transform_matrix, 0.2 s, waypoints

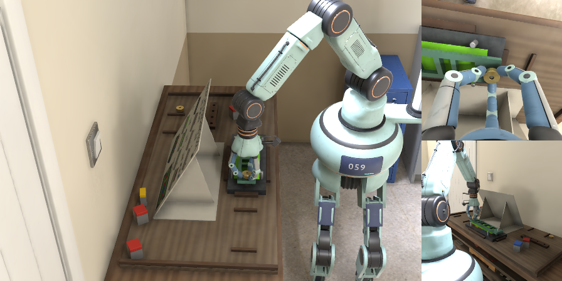R 288 -401 85, 0 0 -100, 92 -38 0, 23, tips 0 -20 146, 17 9 146, -17 10 146. Base. Camera 1689 -372 1165, -82 -8 -56, -8 100 -3
matrix: 0.384 0.923 0.003 0.288 0.923 -0.384 -0.003 -0.401 -0.002 0.004 -1.000 0.085; gripper: 0.023; thumb: 0.000 -0.020 0.146; index: 0.017 0.009 0.146; middle: -0.017 0.010 0.146
base: 0.000 0.000 0.000

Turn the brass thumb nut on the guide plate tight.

matrix: 0.778 0.628 0.001 0.287 0.628 -0.778 -0.004 -0.401 -0.002 0.004 -1.000 0.085; gripper: 0.008; thumb: 0.000 -0.004 0.139; index: -0.001 0.000 0.136; middle: 0.000 0.000 0.136
